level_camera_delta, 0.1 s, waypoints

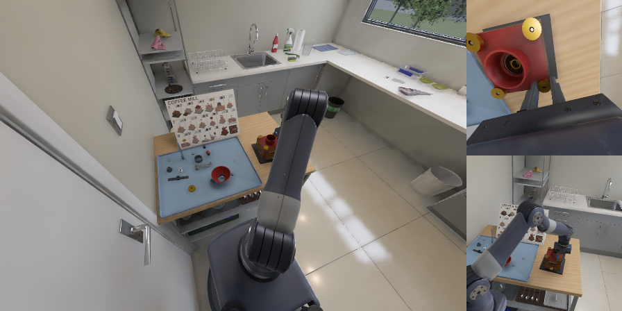R 276 644 626, 0 100 -1, 94 1 35, 25. Base. Camera 748, 0 76 64, 100 0 0

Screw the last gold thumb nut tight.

R500499500500555499488 B500500500
